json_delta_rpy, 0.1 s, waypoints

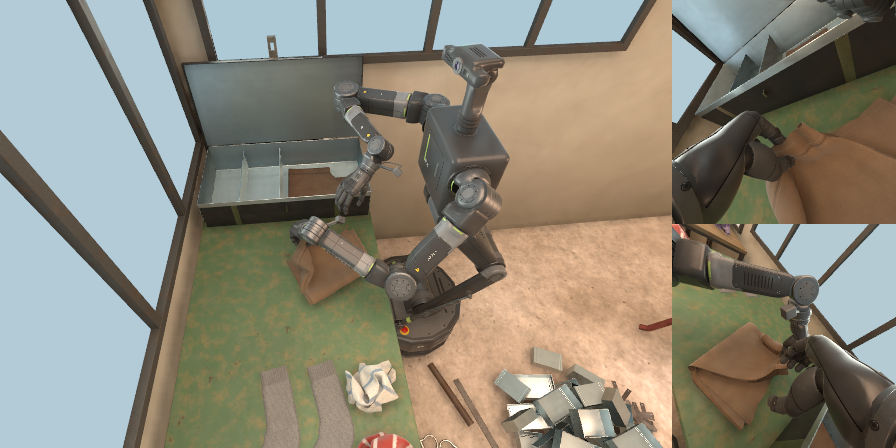R 341 28 1003, 14 11 -98, 80 57 18, 53, tips 15 13 125, 21 81 125, 4 80 125, -12 81 122, -27 83 110. L 509 77 887, 1 -3 -100, -38 92 -3, 3, tips 16 -36 124, 21 -53 126, 9 -55 127, -13 -47 122, -27 -49 109. Base. Camera 489 870 1933, -7 -64 -77, -99 11 0

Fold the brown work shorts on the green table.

{"right": {"position": {"x": 0.4, "y": 0.3, "z": -0.2}, "grip": 0.56, "thumb": {"thumb_x": 0.0, "thumb_y": -0.2, "thumb_z": 0.0}, "index": {"index_x": 0.4, "index_y": -0.5, "index_z": -0.1}, "middle": {"middle_x": -0.4, "middle_y": 0.6, "middle_z": 0.1}, "ring": {"ring_x": -1.2, "ring_y": -1.4, "ring_z": 0.7}, "little": {"little_x": 0.1, "little_y": 0.2, "little_z": 0.0}}, "left": {"position": {"x": 0.5, "y": 1.1, "z": -0.2}, "rotation": {"roll": -0.7, "pitch": -0.1, "yaw": -0.2}, "grip": 0.00, "thumb": {"thumb_x": 4.8, "thumb_y": -39.3, "thumb_z": -21.1}, "index": {"index_x": -2.4, "index_y": 23.1, "index_z": -11.5}, "middle": {"middle_x": -4.2, "middle_y": 16.0, "middle_z": -8.4}, "ring": {"ring_x": -0.2, "ring_y": -0.4, "ring_z": -0.4}, "little": {"little_x": -0.1, "little_y": 0.0, "little_z": 0.0}}, "base": {"forward": -0.1, "left": 0.0, "turn_left": 0.0}}
